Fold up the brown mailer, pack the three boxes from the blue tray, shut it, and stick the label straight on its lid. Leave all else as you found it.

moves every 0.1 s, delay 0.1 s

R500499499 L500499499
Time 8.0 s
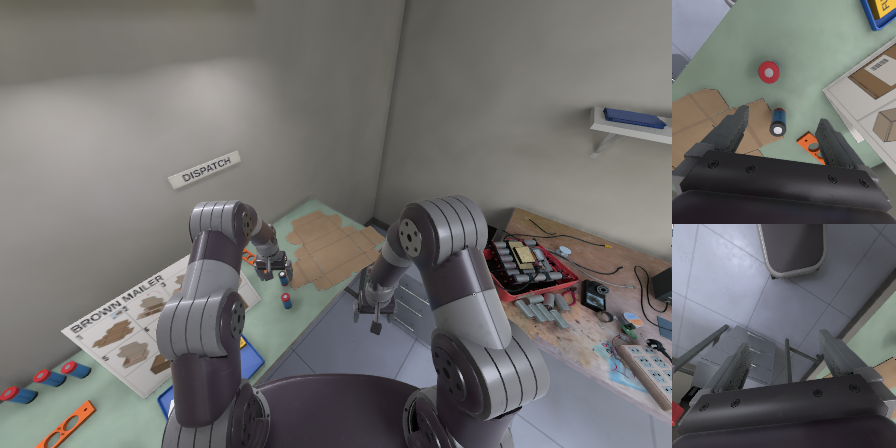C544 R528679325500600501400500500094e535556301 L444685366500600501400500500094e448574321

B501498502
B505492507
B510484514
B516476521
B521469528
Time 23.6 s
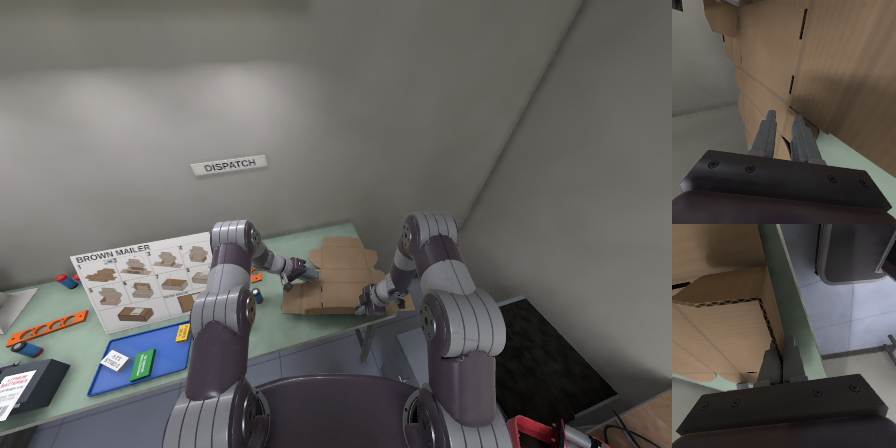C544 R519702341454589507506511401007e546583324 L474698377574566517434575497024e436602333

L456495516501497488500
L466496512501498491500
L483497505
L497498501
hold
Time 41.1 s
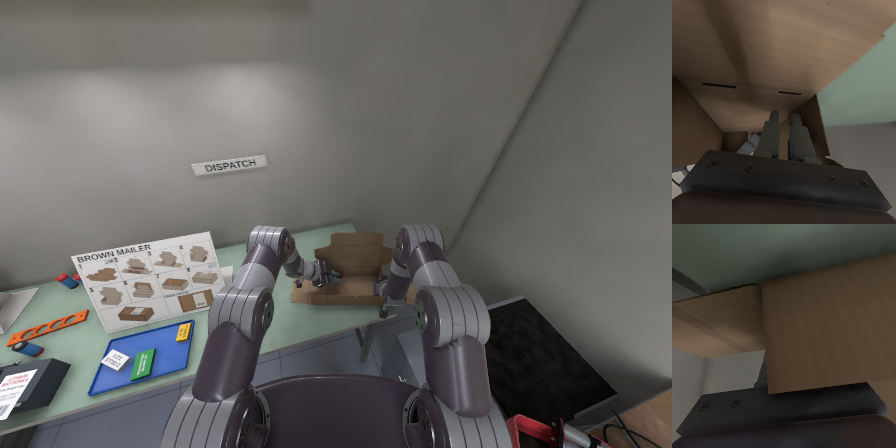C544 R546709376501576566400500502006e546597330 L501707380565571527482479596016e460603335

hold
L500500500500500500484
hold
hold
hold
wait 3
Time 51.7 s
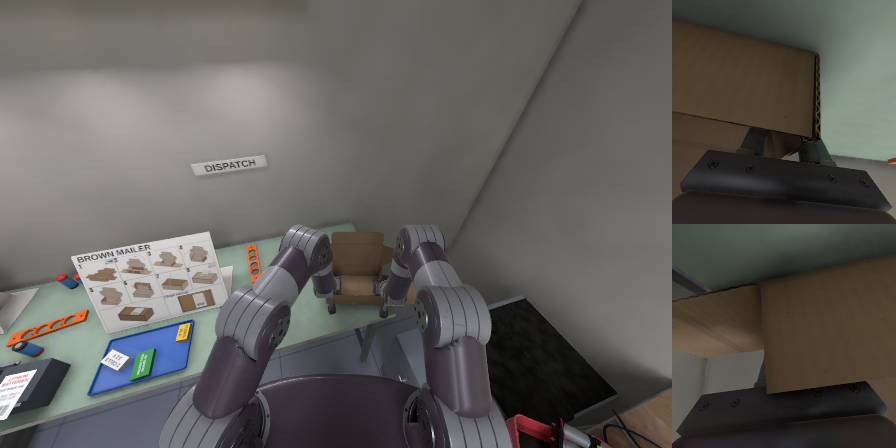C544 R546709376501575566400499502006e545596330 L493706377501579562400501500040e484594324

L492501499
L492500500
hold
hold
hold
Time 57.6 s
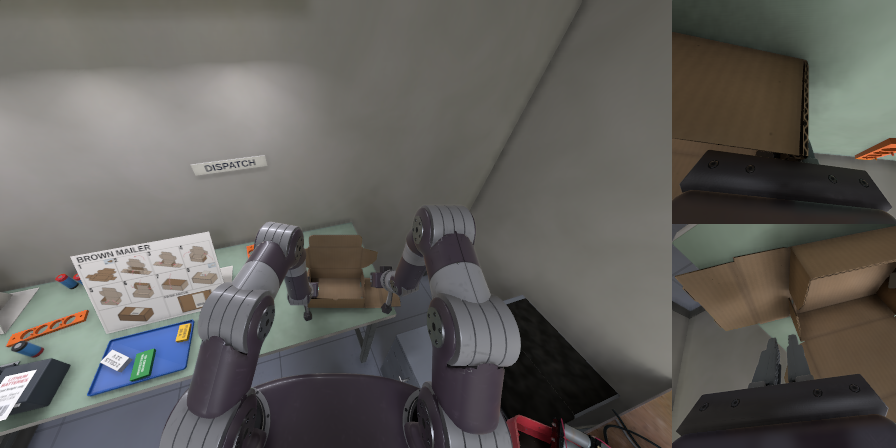C544 R539687368474580554403477487010e555573320 L472709372500580560400500500013e469594327

R529492503492492511500 L500501501502500499500
R536496506493495506500 L499500500502500495500
R544501510494499501500 L499498500502500490500
R545510511495501497500 L498497500501500487500
R540519510496502496490 L498497500501500487500
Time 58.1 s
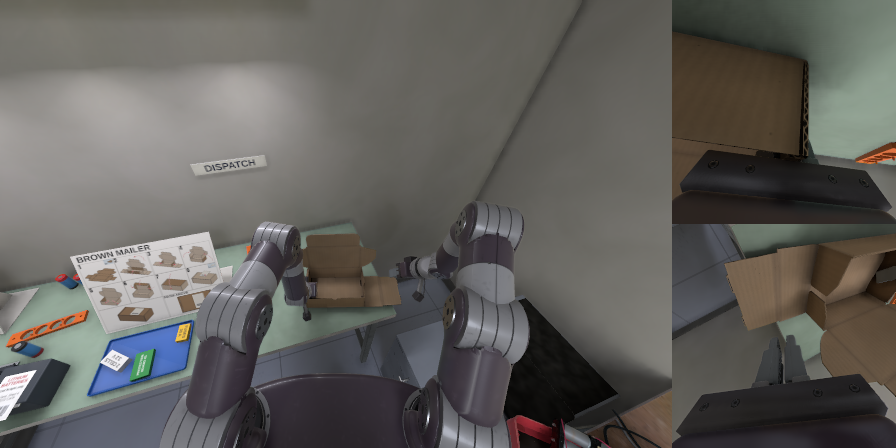C544 R558686372461583540408464483010e572576320 L471708372507579561400509500013e464594327

R527532505497501496500 L498498499500500491500
R512542501
R497542499500498504500
R487534499501496510500
R482521500501494515500
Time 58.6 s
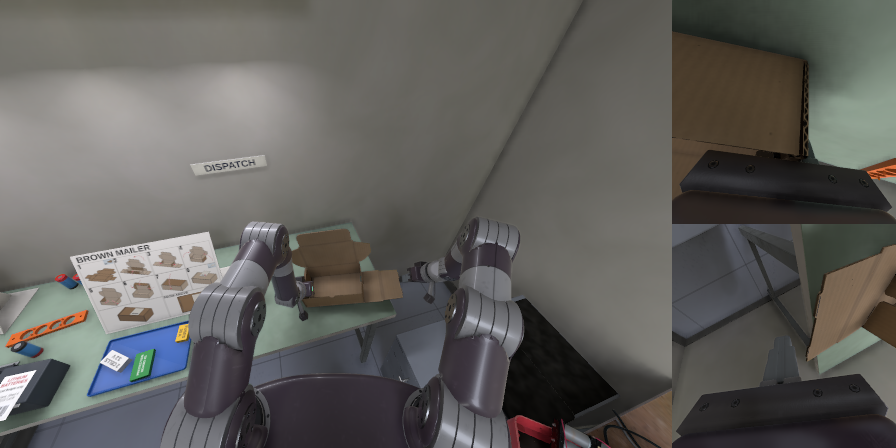C544 R567704374460584537409463483000e579594326 L471708371515578561402519500013e461594328

R480511499501492517500
R479504499501492518500
R478502499501492518500
R473501499501493516500
R469500499501494513500
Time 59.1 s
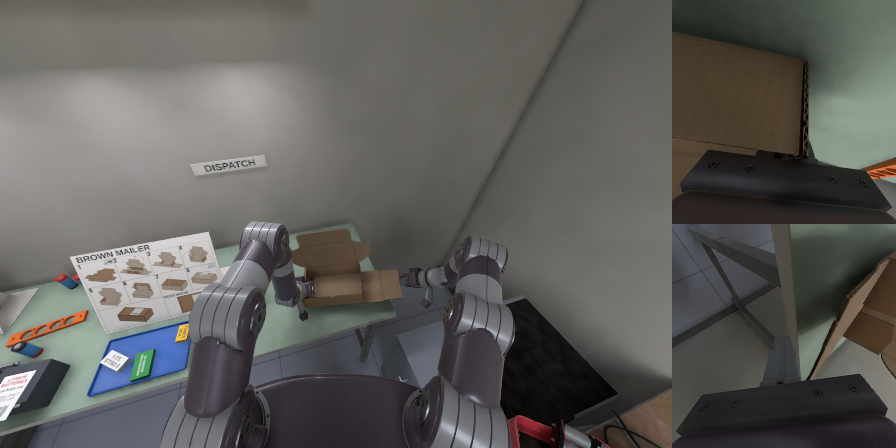C544 R557709374432567530426438472000e582609328 L471708372515578561402519500013e461594328

R467497500500497508500
R467495499500498505500
R470487498500498505500 L502499500500501502500
R474481499501497506536 L504499500500501504500
R474483501501496508500 L507500500500501506500
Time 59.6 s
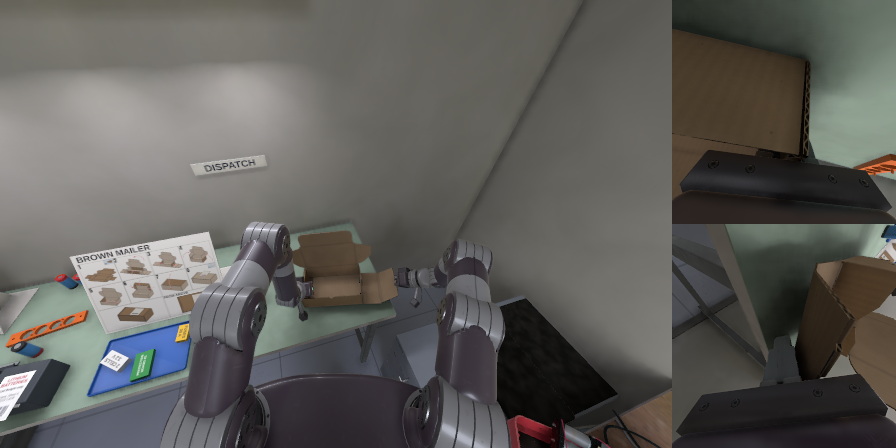C544 R544705374422558525437429469000e577609330 L470708371509578561401513498014e464594327

R475489504501496508540 L507501500501501505500
R480490506502498505519 L504502500500501505500
R484488505 L501503500501501507500
R491491502501500499500 L500503499501501506500
hold
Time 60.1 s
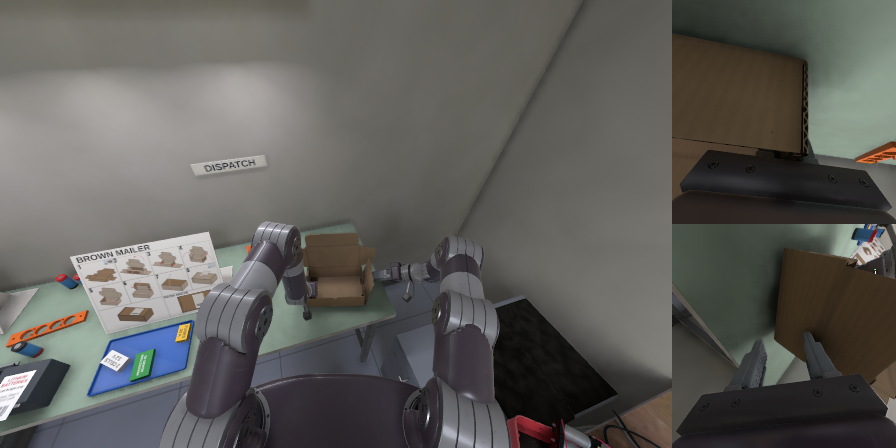C544 R534699376417550522445424466052e572608332 L472708372501579561400502499013e469594327

R499498499
hold
R499499499500500500504
R494497499500501498500
R485493500500502496504
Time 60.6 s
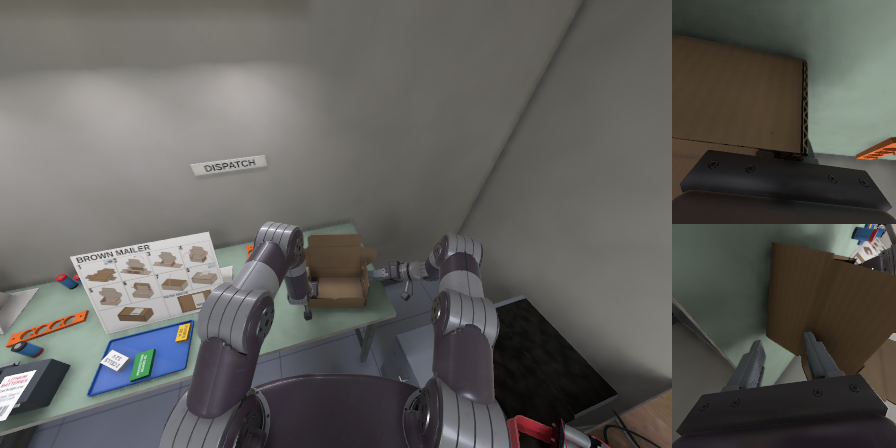C544 R533698376418552523443425466055e571607332 L472708372500580561400500500013e469594327

R479492500500504492500
R476495498500505488500
R475501496499506485500
R476506495499507484500
R482510496499508482500
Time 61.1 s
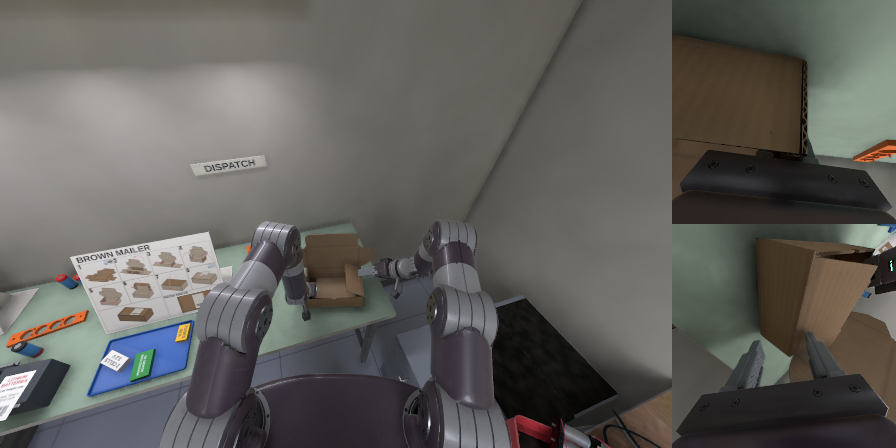C544 R524697376433567530426439472059e559594332 L471709372500580560400500500014e469594327

R493508497500509481494
R498510496501509481500
R501512496503509482494
R502514495504508482500
R502514495506508483494
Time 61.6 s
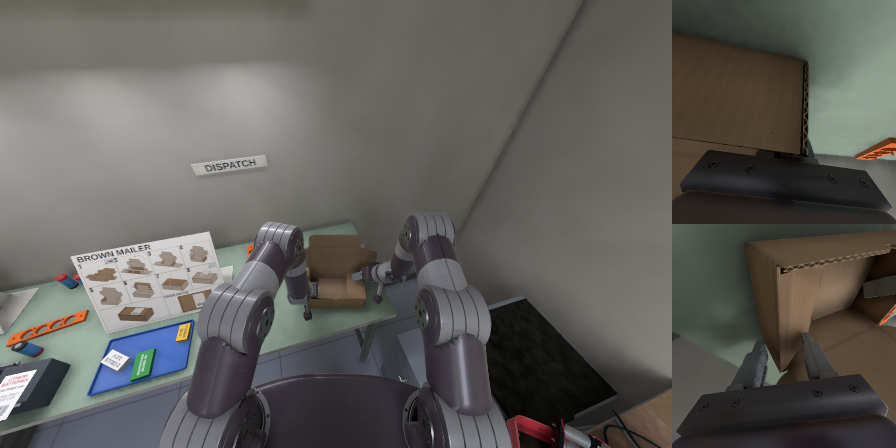C544 R523702375462582542407466483048e546588329 L472709372500580560400500500013e469594327

R502513495507509484500e472506496
R502510496509509484497e468507496
R501508496510509484500e467509496
R501506496510510484500
R504503497508508488500
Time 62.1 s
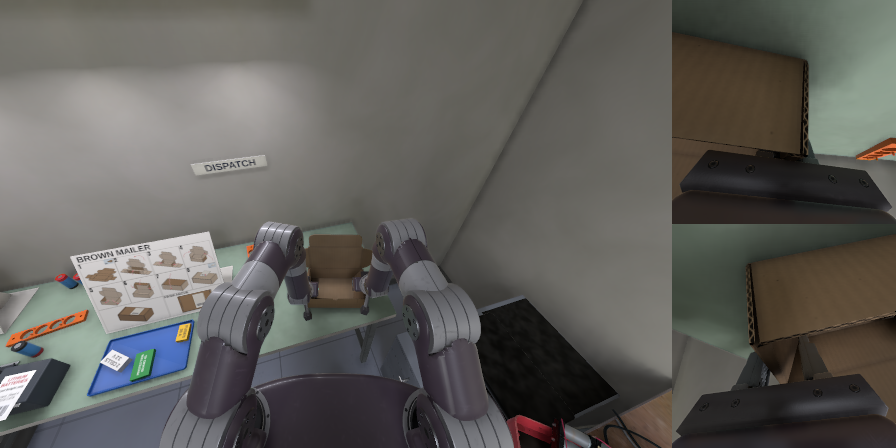C544 R523707373493581559400494496040e530592327 L472708372500580560400500500013e470593327

R507501498504504494486
R508500500
R508500501500501499500
R507500501
R506500500500501499490
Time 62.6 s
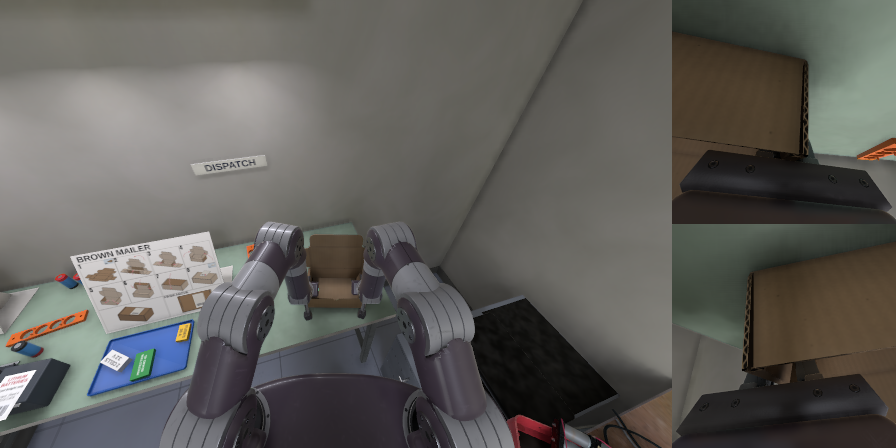C544 R525707373499579562400499499028e529593327 L472708372501580560400500501013e470594327

R505500500500501499472
hold
hold
hold
hold
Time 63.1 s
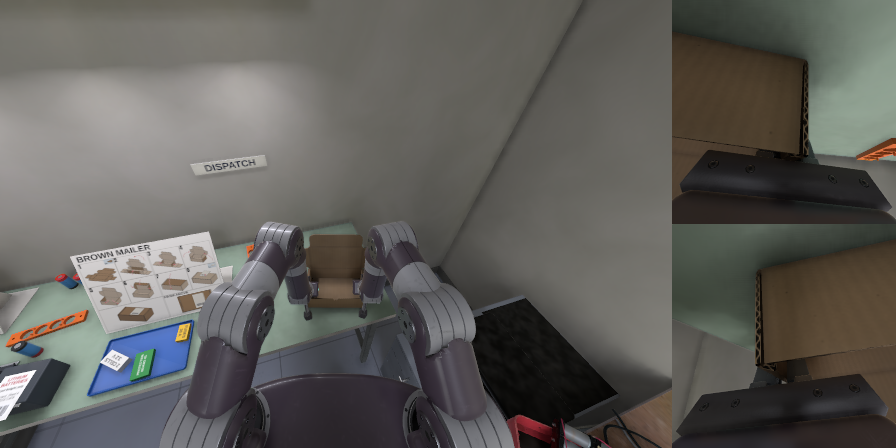C544 R527707373500579561400500500013e529593327 L472708372500580560400500500013e469594327

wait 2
R500503499500500500508
R500506499
R500508499
R500508499
R501509499500500500508
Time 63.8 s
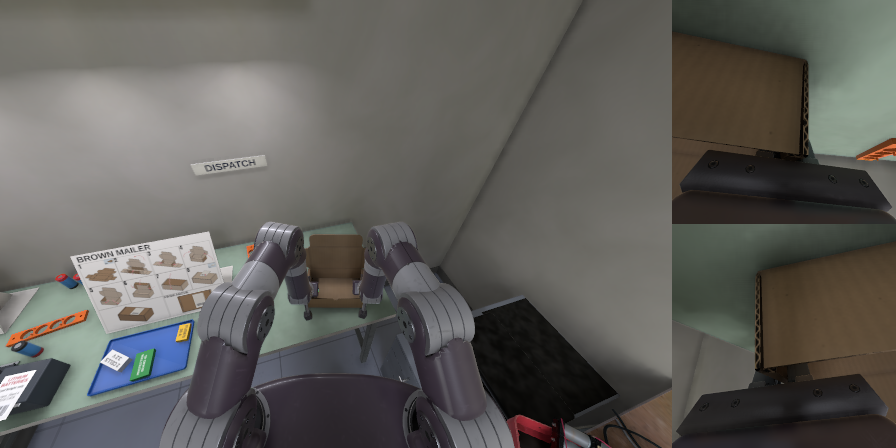C544 R527708373500579561400500500014e529594327 L472708372500580560400500500013e470594327

R501510500
R501510500
R501511500
R501513500
R501514500
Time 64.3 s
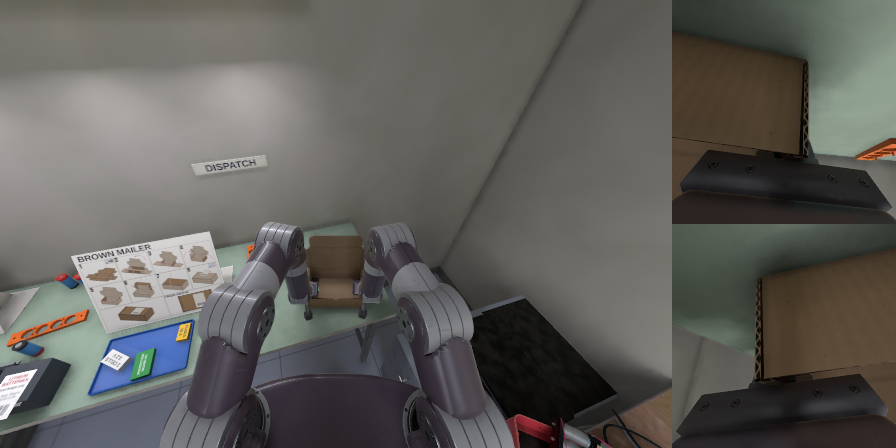C544 R527709374500580560400500500014e529594328 L472709373500580560400500500013e470594328

R501514501
R501512501
R501507501
R501501501
R501500501
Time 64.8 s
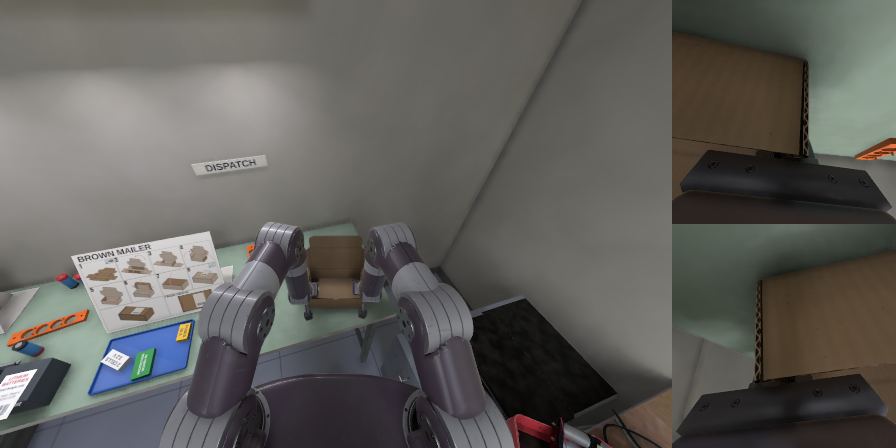C544 R527709373500581558400500500014e529594328 L472708372500580560400500500013e470594327

R501500501
hold
hold
R500498501503500500520 L500498503501500500521
R500493500 L500494504
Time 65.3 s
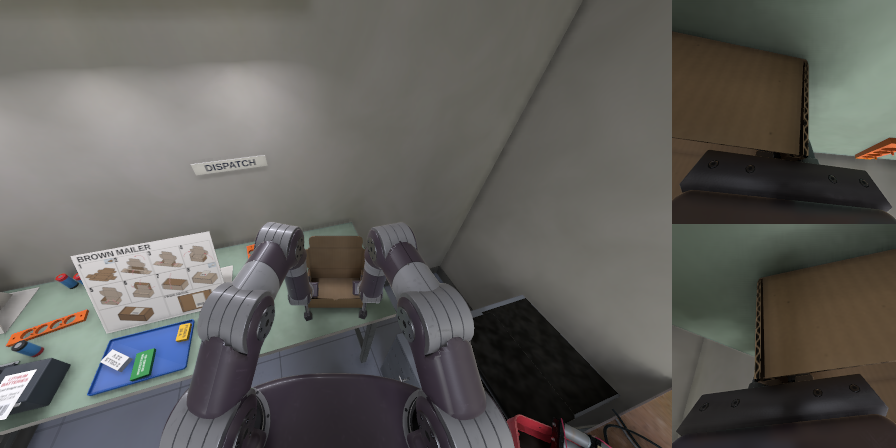C544 R527709373500580559400500500014e529594327 L472708372500579561400500500016e470593327

R500483494 L500483497
R500474486 L500472485
R501468478 L498466476
R503467475 L494464474
R505467475502498501500 L489463473
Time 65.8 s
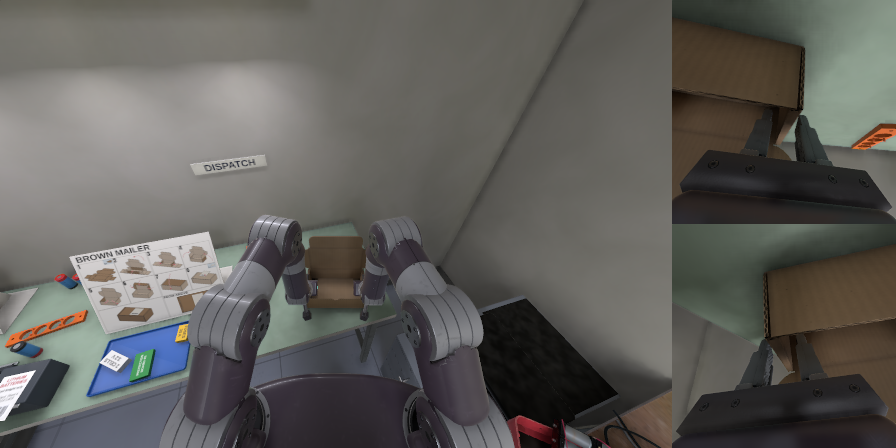C544 R527698366500579561400500500034e529582321 L471697366500579562400500500034e469580320

R507468478503494503500 L483464474500498500500
R507471492506487507500 L468474480499493500500
R505476506509481510500 L453485487498488500500
R503479515510478512500 L445493493498484499500
R503480517510477512500 L442496496498483499500
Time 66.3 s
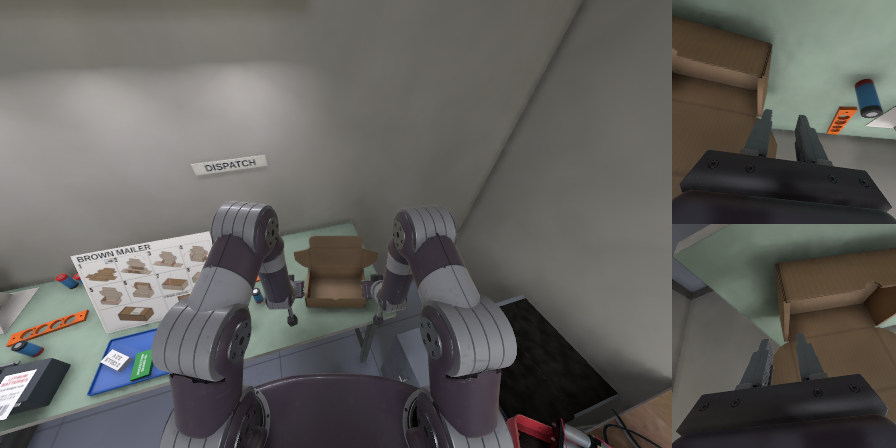C544 R530683362478571567403491479034e545573318 L456683357494580560401501489034e457568314

R503480516511477512500 L441497496498483499500
R503480515511477513500 L441497494498483500500
R503480514511477513500 L443497489498483499500
R505480514511477512500 L444497484498483499500
R505480513511477512500 L444497481498484499500
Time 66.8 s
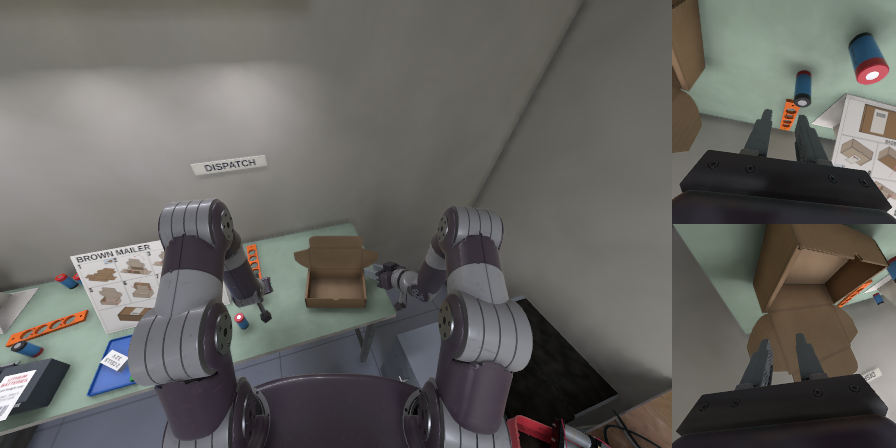C544 R531673370438550561423479440034e565577320 L426682353480582554408503460034e439566310

R505480513511477512500 L444497479498483499500
R505479512511478513500 L446497477498483498500
R505479512511478513500 L447497474498483498503
R505480511511478512500 L449497472498484498500
R506480511511477512500 L450497470498484498500
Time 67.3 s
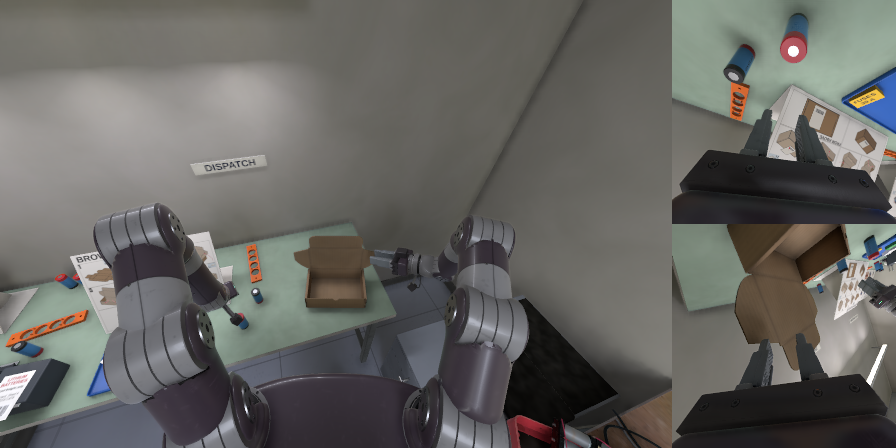C544 R533663376410524536459480411034e575590325 L398680342469584544423505436037e423564302

R505479511511477512500 L451497467498484497500
R503480512511479512497 L453497464498484497500
R490484515509483510500 L454497462498485497500
R479488517507488508500 L455498462498485497503
R481492512504494505500 L455499460497485497500
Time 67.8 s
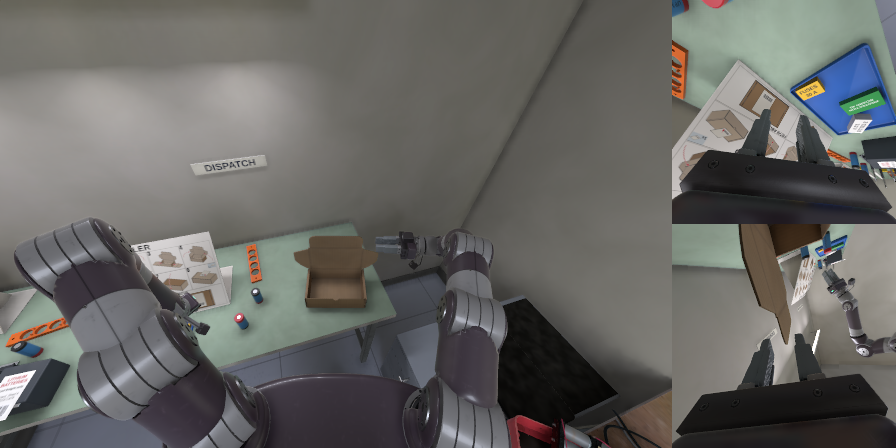C544 R533654383400503503497491400031e573610332 L374679324464587532443507418037e411562290

L456499459496485497500
R498498500 L457499458496486497500
L459499460496487496505
L466501470497490496500
L473501480497494497500
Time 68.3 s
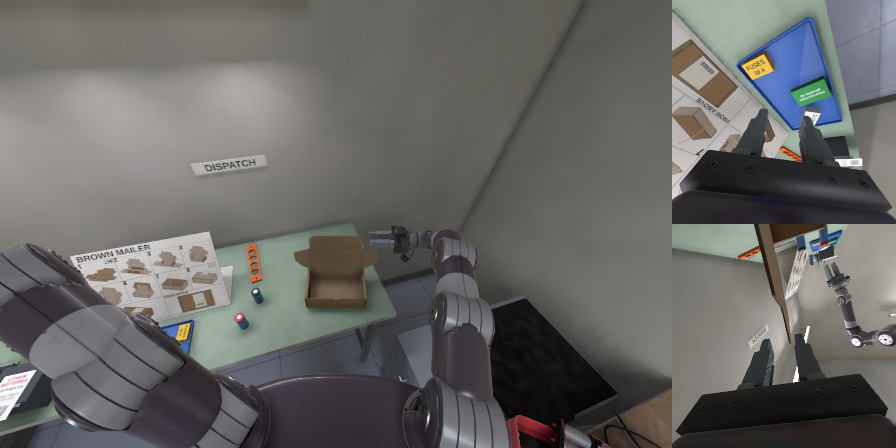C544 R529653385400500500500494400031e572612333 L353679306464591519464505407045e401564281

L476501484497496497500
L477501484498496497500
L473504487498497495505
L461509492497498493500
L453514500496500492505
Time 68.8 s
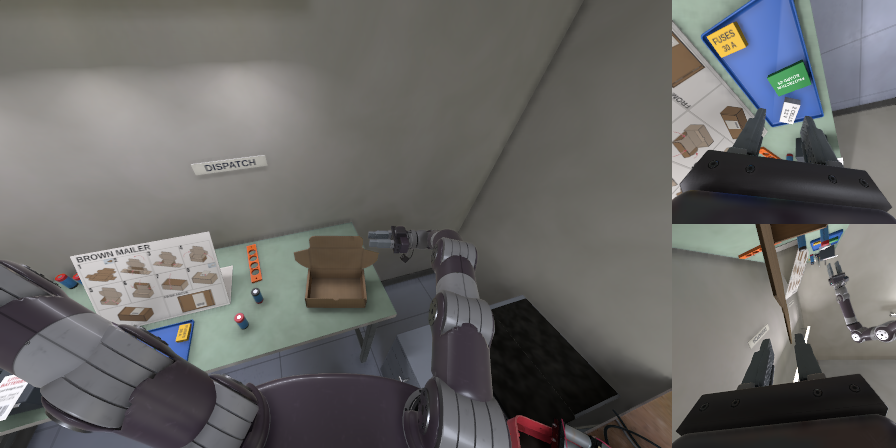C544 R529653385400500500500494400031e571612333 L340681299470595512471503404050e393571278

L451519507495501492500
L460516510496502494500
L480508505
L495501501
L501498499500500501500
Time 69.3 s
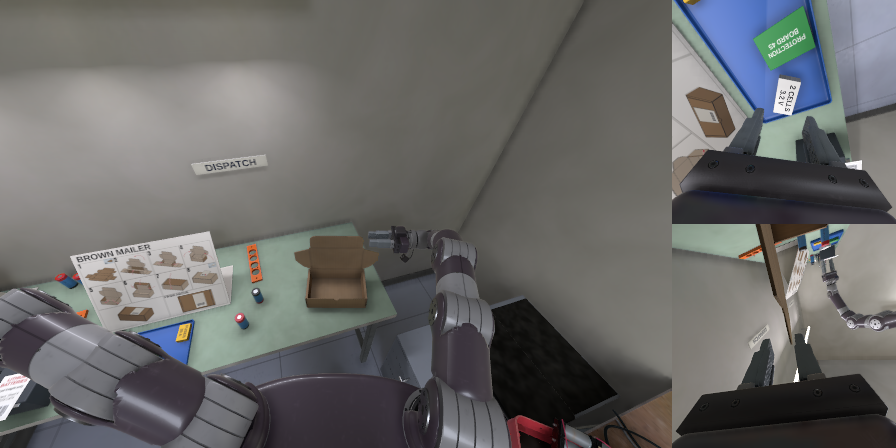C544 R530653385400500500500494400031e573612332 L322688301481598507469500405055e384586280

L502498499
hold
hold
hold
hold
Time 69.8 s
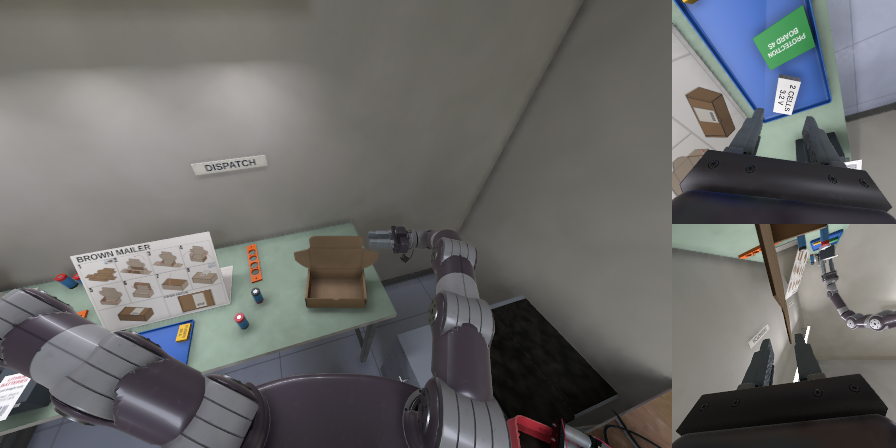C544 R529653385400500500500494400031e572612333 L322688302480598506469500405055e384587280

R502498498
hold
hold
hold
L502515498
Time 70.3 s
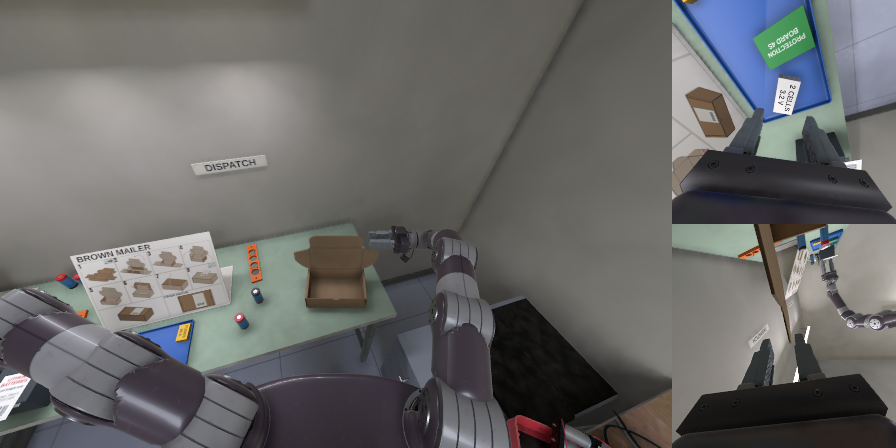C544 R530653385400500500500494400031e572612333 L322688302480598506469500405055e384587280

L503530498
L503538497
L502536498500501500500
L502528498
L502519498
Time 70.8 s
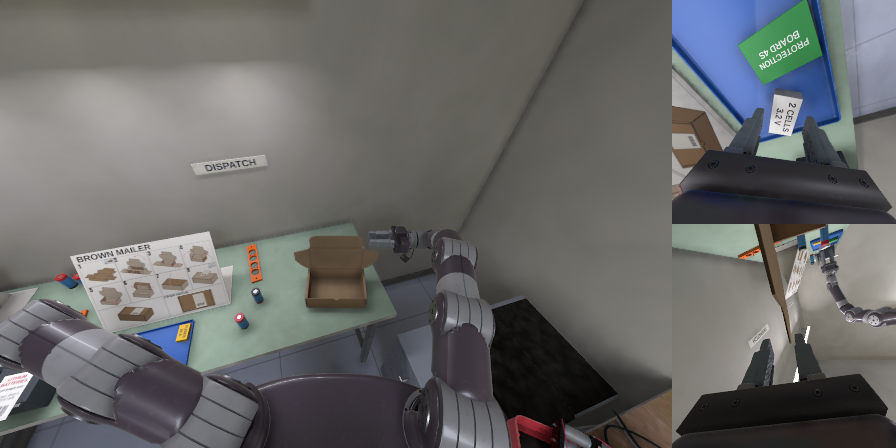C544 R530653385400500500500494400031e572612333 L323705301481598506468500405055e381599281

L501514499
L501513499
L501508499
hold
hold
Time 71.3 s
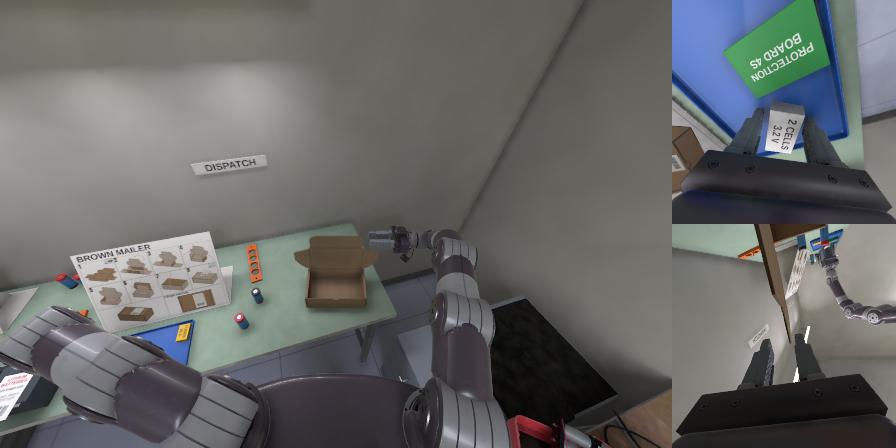C544 R530653385400500500500494400031e572612333 L323711301481598506468500405055e380603281

L501498499500500500497
hold
L501499500500500500497
hold
L501499499500500500497
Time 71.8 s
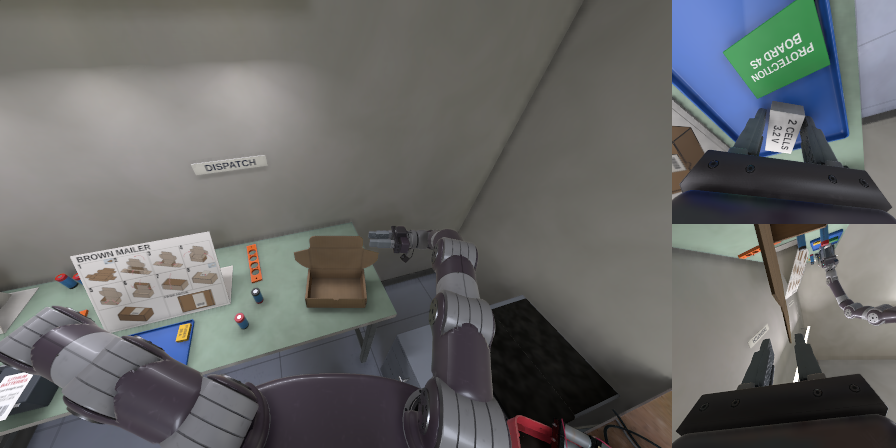C544 R530653385400500500500494400031e572612333 L323711301481598506469500405049e380604282

hold
L501498499501500501497
hold
L501499499500500500497
L501499499
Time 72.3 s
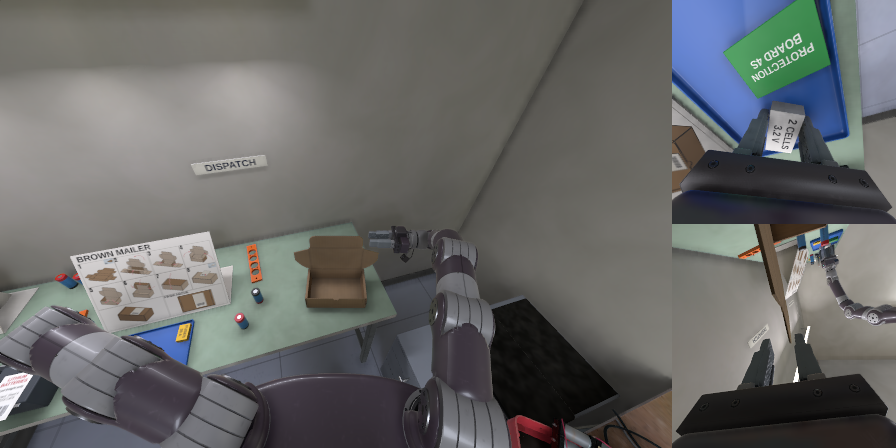C544 R530653385400500500500494400031e572612333 L323710301480598507468500405040e379603281

L501499499500500500497
hold
L501496499
L501486499
L500472499
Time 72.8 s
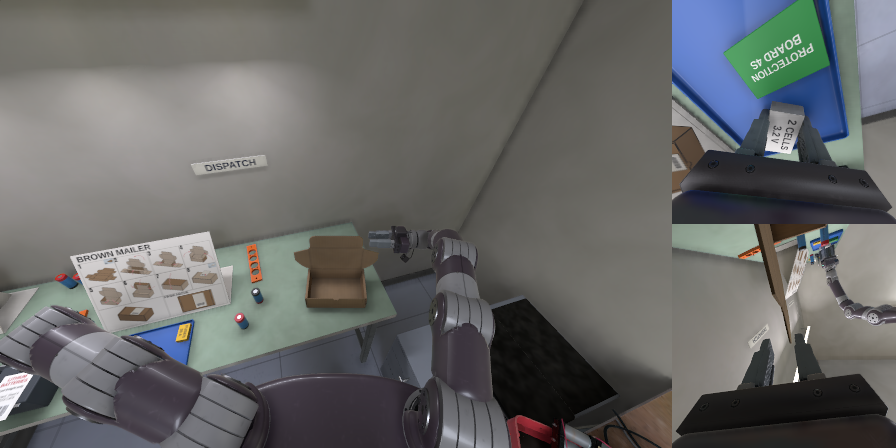C544 R530653385400500500500494400031e572612333 L323709301480598507468500405040e380602281

L500458499
L501450499
L502446499
L506447498
L519453493500499500500
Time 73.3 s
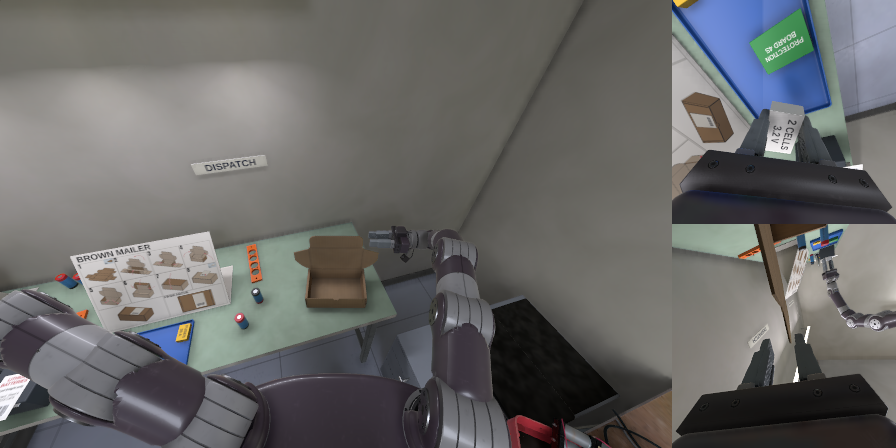C544 R530653385400500500500494400031e572612333 L324685301480598507468500405040e385583279

L533461488
L545471487500499499500
L552479489
L555485497500502499500
R500500499 L556488506500505499500
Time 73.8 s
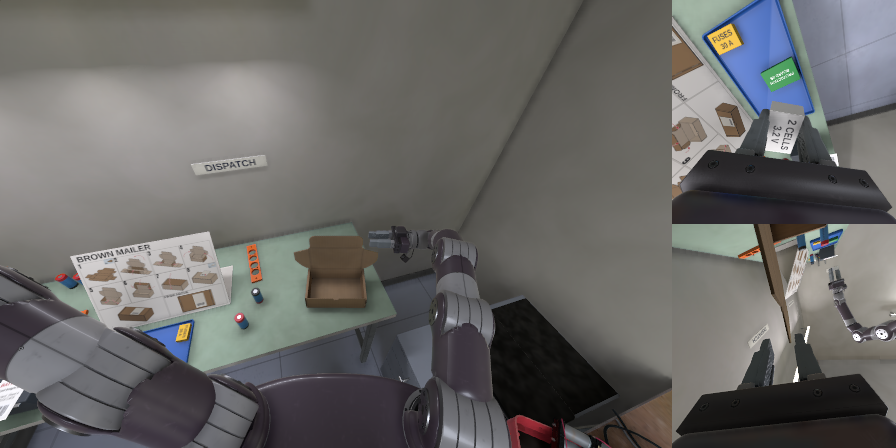C544 R529653385400500500500494400031e572612333 L345671297480598507469500405040e400562276

L554491515499508499500
L552493522499510499500
L551495529500512499500
L549496532501514499500
L549497532500516499500
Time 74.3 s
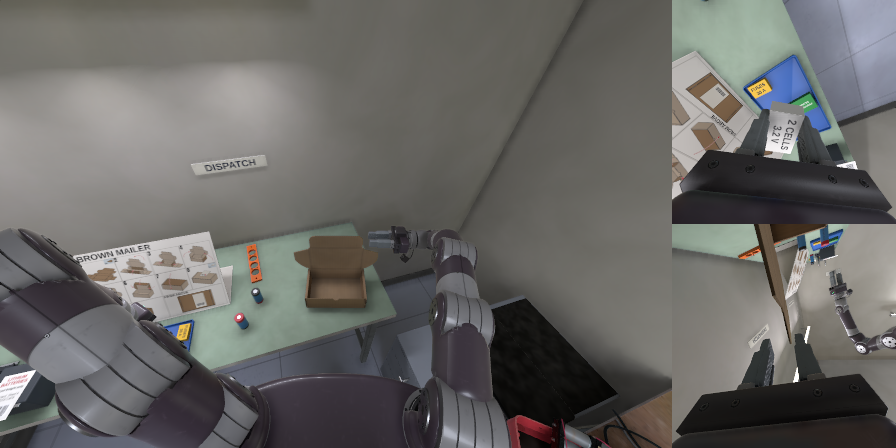C544 R529653385400500500500494400031e572612333 L371668309481598510452500412040e414554282

L549498532500516500500
L550499531500517500500
L551500531501518499500
L550500530501518499500
L551500529501518499500
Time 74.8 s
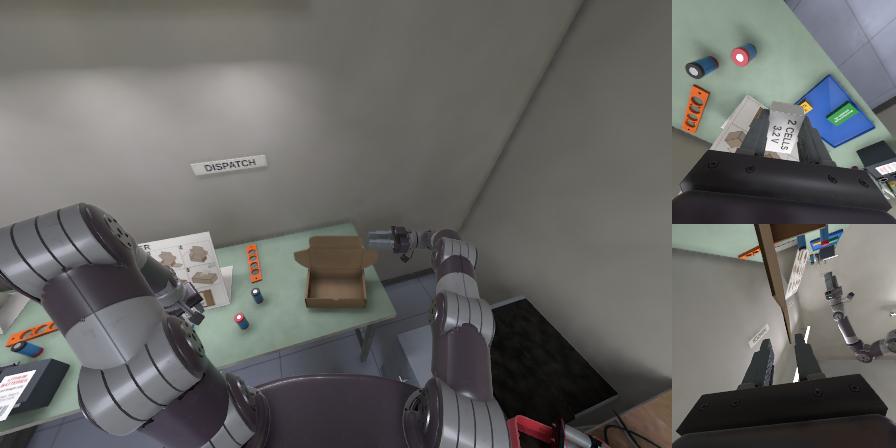C544 R529653385400500500500494400031e572612333 L396668326485598515428499430040e427551289

L553500524500518499500
L555500519500518499500
L556501514501519499500
L558501510501519499500
L559501508500519499500
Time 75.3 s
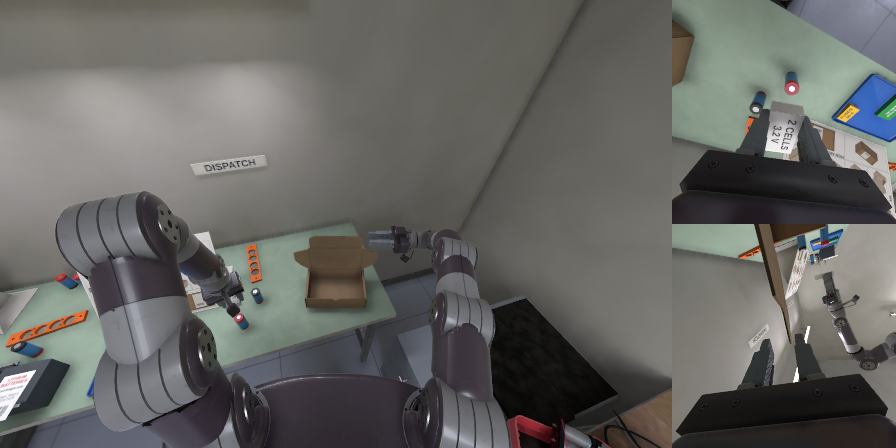C544 R529653385400500500500494400031e571612332 L424668336490598519410499457040e440550294

L559501508500520499500
L559502508500520499500
L559502507501520499500e528502509
L560502507501519499500e529503509
L556502507500518499500e527504509
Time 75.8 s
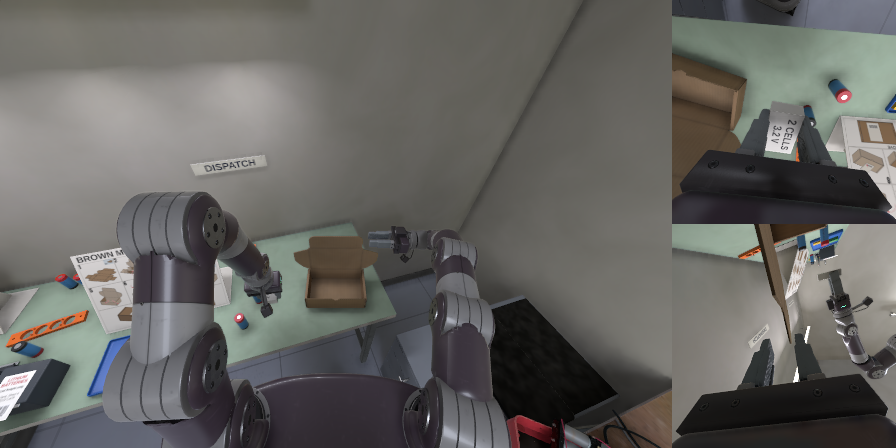C544 R529654385400500500500494400031e571612332 L454670340497598521401499489040e454551296

L537502504500512499500e518504506
Le507502504
hold
hold
hold
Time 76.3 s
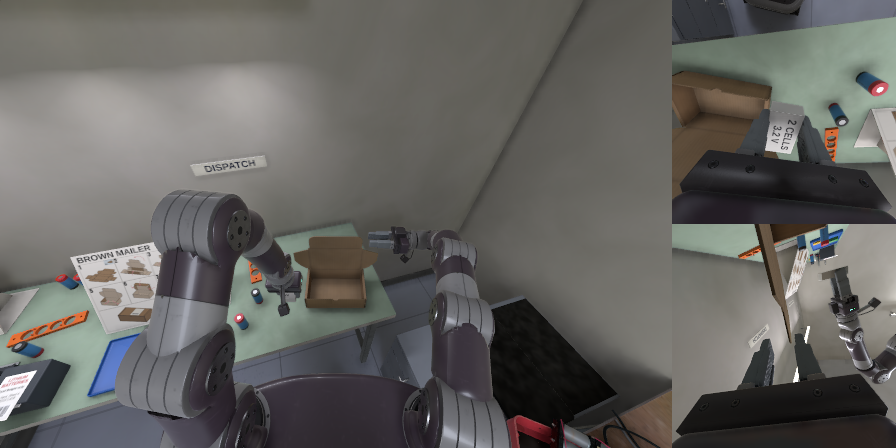C544 R529654385400500500500494400031e571612332 L463670342500598521400500500040e459552298

hold
hold
hold
L499499498
hold
hold
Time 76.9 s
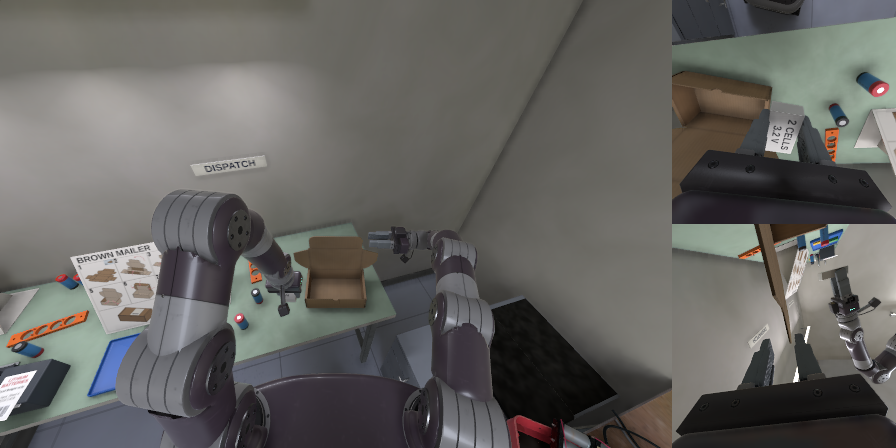C544 R529654385400500500500494400031e571612332 L463670342500598521400500500040e458552298

hold
L512507513
L524515526
L531520533
L531520533
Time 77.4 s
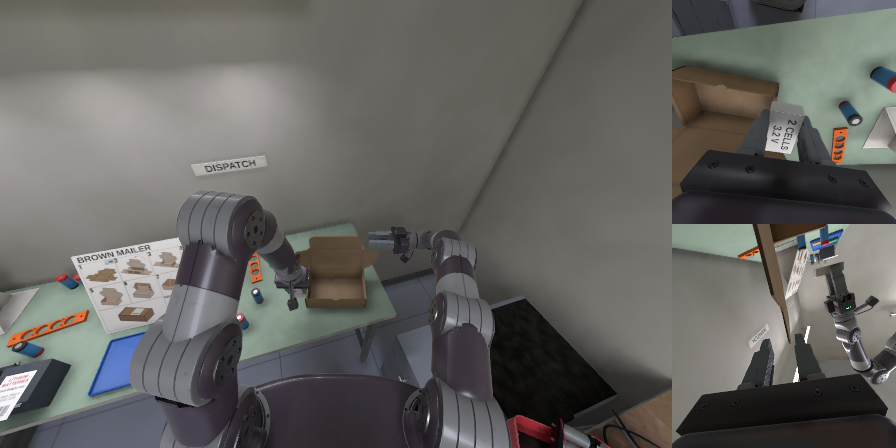C544 R529654385400500500500494400031e571612333 L469675349500598520400500500040e462556303

L530520532
L529522531
L522529523
L515536515
L507540507
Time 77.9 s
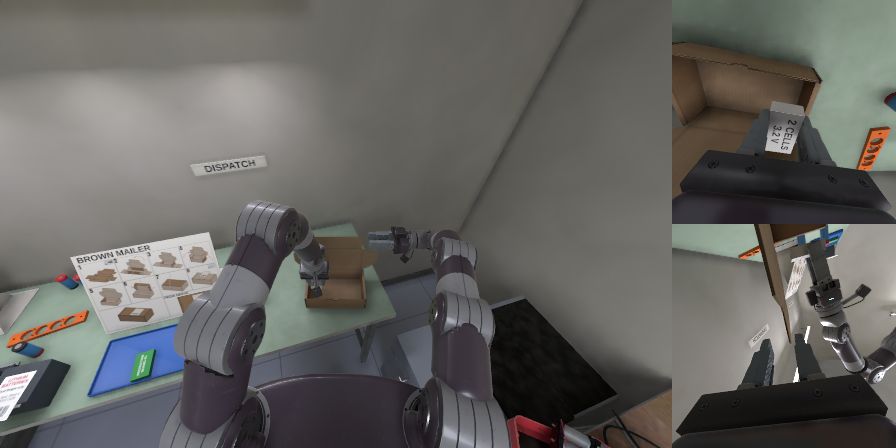C544 R529654385400500500500494400031e571612332 L483690364500598520400500500040e472574317

L502540502
L500536499
L499529499
L499523499
L499518499
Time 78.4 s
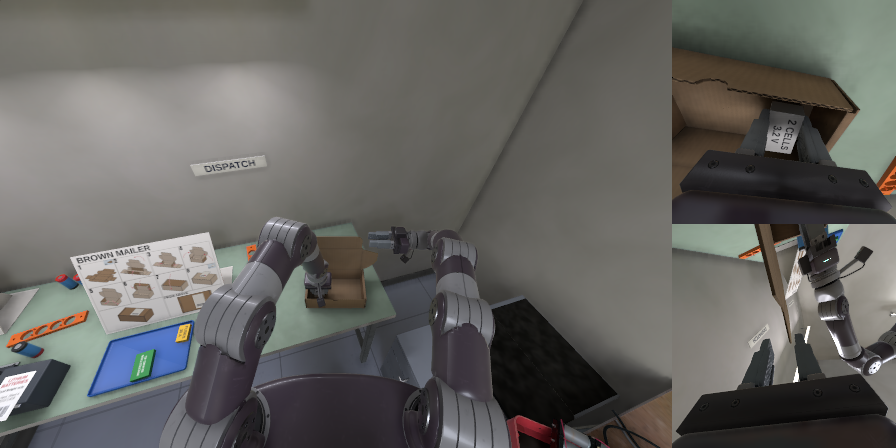C544 R529654385400500500500494400031e571612332 L484708365500598521400500500040e474589323

L500510499
L500502500501500500508
hold
L499499498
hold
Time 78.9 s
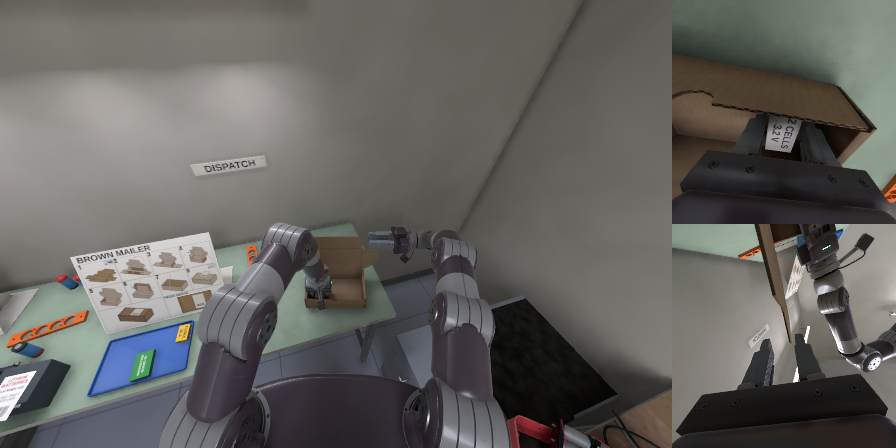C544 R529654385400500500500494400031e571612332 L484711365500598521400500500048e474592323

hold
hold
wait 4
L499485499
L499471499
L499458499
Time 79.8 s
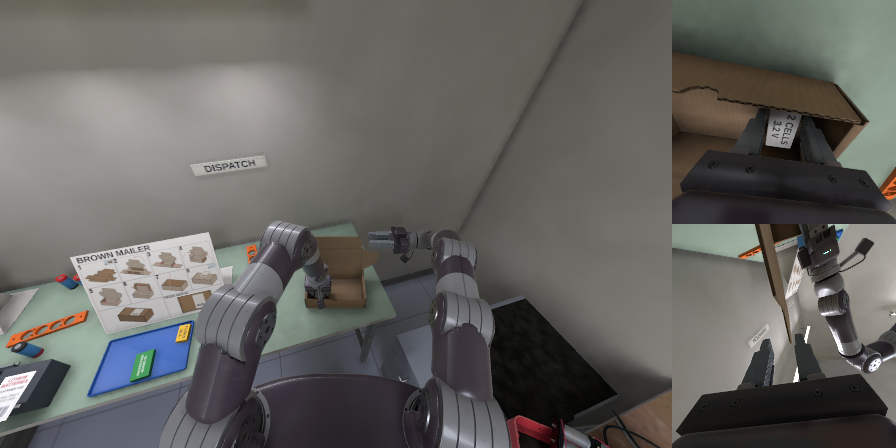C544 R529654385400500500500494400031e571612332 L484705365500598521400500500048e474587322

L498453498
L492452499499499500500
L484456500499497500500
L468469502500493500500
L452483503500490500500
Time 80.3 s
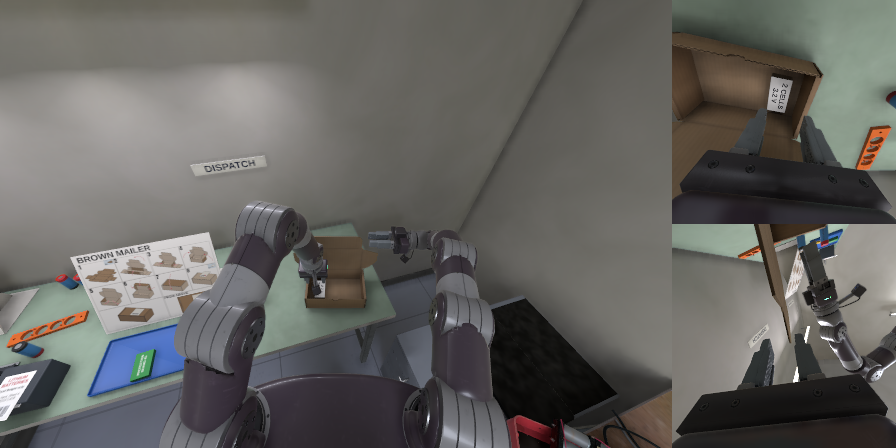C544 R529654385400500500500494400031e571612332 L477684365499598521400500495048e468569315

L444492504499489500500
L443494504499489500500
L444495504500489501500
L443496503500488501500
L443496501500488501500
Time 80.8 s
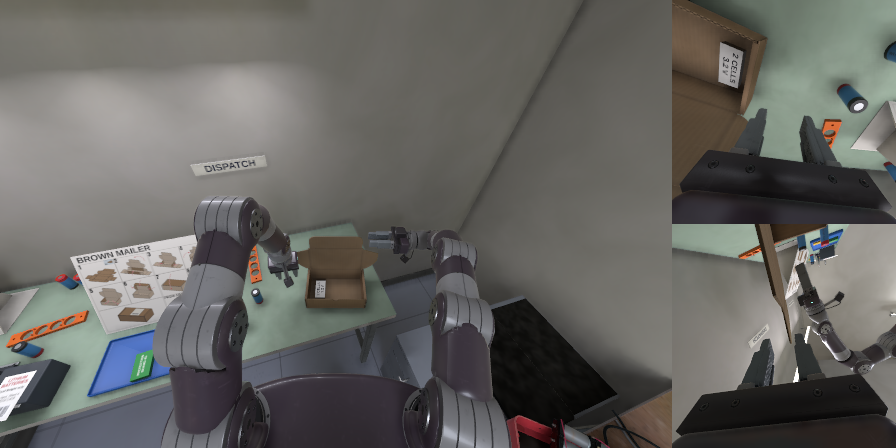C544 R529654385400500500500494400031e571612332 L449681367496598520403501476048e452567316

L443496498500489501500
L444496492500490501500
L444496487500489500500
L445495484500489500500
L446495483500490501500
